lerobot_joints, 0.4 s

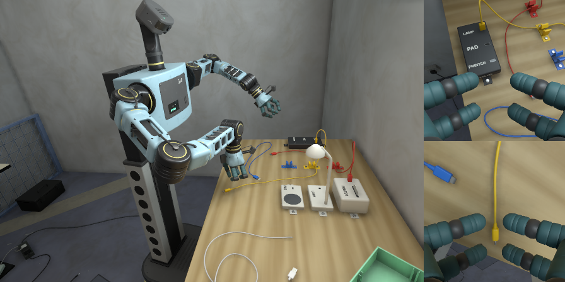R joints 63 32 -88 113 -116 88 -49, 364 -60 46, 0 -1 -100, 65 -76 0, 15, tips 19 -15 109, 19 16 109, -19 16 109, -19 -16 109. L joints 71 99 -87 133 53 -41 133, 462 346 170, 67 -9 -74, -13 -99 1, 27, tips 19 22 109, 19 -22 109, -19 -22 109, -19 22 109. Torso joints 735. Base. Camera 645 -829 617, -39 82 -43, 92 38 -11
{"right_j1.pos": 63.2, "right_j2.pos": 31.6, "right_j3.pos": -88.1, "right_j4.pos": 112.7, "right_j5.pos": -115.7, "right_j6.pos": 87.8, "right_j7.pos": -48.9, "right_grip.pos": 13, "right_thumb_x.pos": 18.6, "right_thumb_y.pos": -15.2, "right_thumb_z.pos": 109.3, "right_index_x.pos": 18.6, "right_index_y.pos": 15.6, "right_index_z.pos": 109.2, "right_middle_x.pos": -18.6, "right_middle_y.pos": 15.6, "right_middle_z.pos": 109.2, "right_ring_x.pos": -18.6, "right_ring_y.pos": -15.6, "right_ring_z.pos": 109.2, "left_j1.pos": 71.1, "left_j2.pos": 99.3, "left_j3.pos": -87.3, "left_j4.pos": 133.1, "left_j5.pos": 52.9, "left_j6.pos": -40.7, "left_j7.pos": 133.5, "left_grip.pos": 25, "left_thumb_x.pos": 18.6, "left_thumb_y.pos": 21.9, "left_thumb_z.pos": 109.2, "left_index_x.pos": 18.6, "left_index_y.pos": -21.8, "left_index_z.pos": 109.0, "left_middle_x.pos": -18.6, "left_middle_y.pos": -21.8, "left_middle_z.pos": 109.0, "left_ring_x.pos": -18.6, "left_ring_y.pos": 21.6, "left_ring_z.pos": 108.8, "t1.pos": 735.3, "forward.pos": 0.0, "left.pos": 0.0, "turn_left.pos": 0.0}

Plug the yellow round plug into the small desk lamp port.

{"right_j1.pos": 59.6, "right_j2.pos": 31.3, "right_j3.pos": -91.3, "right_j4.pos": 108.8, "right_j5.pos": -120.4, "right_j6.pos": 82.4, "right_j7.pos": -50.9, "right_grip.pos": 14, "right_thumb_x.pos": 18.6, "right_thumb_y.pos": -15.5, "right_thumb_z.pos": 109.4, "right_index_x.pos": 18.6, "right_index_y.pos": 16.0, "right_index_z.pos": 109.3, "right_middle_x.pos": -18.6, "right_middle_y.pos": 15.9, "right_middle_z.pos": 109.3, "right_ring_x.pos": -18.6, "right_ring_y.pos": -15.9, "right_ring_z.pos": 109.3, "left_j1.pos": 71.1, "left_j2.pos": 99.3, "left_j3.pos": -87.3, "left_j4.pos": 133.1, "left_j5.pos": 52.9, "left_j6.pos": -40.7, "left_j7.pos": 133.5, "left_grip.pos": 25, "left_thumb_x.pos": 18.6, "left_thumb_y.pos": 22.2, "left_thumb_z.pos": 108.7, "left_index_x.pos": 18.6, "left_index_y.pos": -22.4, "left_index_z.pos": 108.6, "left_middle_x.pos": -18.6, "left_middle_y.pos": -21.5, "left_middle_z.pos": 108.7, "left_ring_x.pos": -18.6, "left_ring_y.pos": 22.4, "left_ring_z.pos": 109.5, "t1.pos": 735.3, "forward.pos": 0.1, "left.pos": -0.1, "turn_left.pos": 0.0}
